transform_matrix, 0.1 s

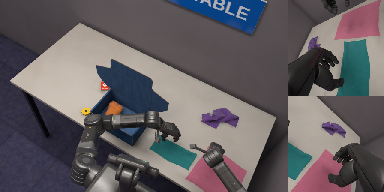R 476 -199 954, 0 0 -100, 100 3 0, 40, tips 15 19 124, 21 74 125, 4 74 125, -12 75 122, -28 77 109. L 478 25 898, 1 0 -100, -56 83 -1, 42, tips 15 -18 124, 21 -75 125, 4 -75 125, -13 -75 122, -28 -78 109. Base. Camera -252 -183 2297, 52 28 -81, 52 -86 4
right matrix: -0.027 1.000 0.001 0.476 1.000 0.027 -0.002 -0.199 -0.002 0.001 -1.000 0.954; gripper: 0.040; thumb: 0.015 0.019 0.124; index: 0.021 0.074 0.125; middle: 0.004 0.074 0.125; ring: -0.012 0.075 0.122; little: -0.028 0.077 0.109
left matrix: -0.826 -0.564 0.009 0.478 -0.564 0.826 -0.005 0.025 -0.005 -0.009 -1.000 0.898; gripper: 0.042; thumb: 0.015 -0.018 0.124; index: 0.021 -0.075 0.125; middle: 0.004 -0.075 0.125; ring: -0.013 -0.075 0.122; little: -0.028 -0.078 0.109
base: 0.000 0.000 0.000

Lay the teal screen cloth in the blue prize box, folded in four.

right matrix: -0.020 1.000 0.000 0.472 1.000 0.020 -0.001 -0.207 -0.001 0.000 -1.000 0.962
left matrix: -0.892 -0.452 0.006 0.475 -0.452 0.892 -0.011 0.015 -0.001 -0.012 -1.000 0.890
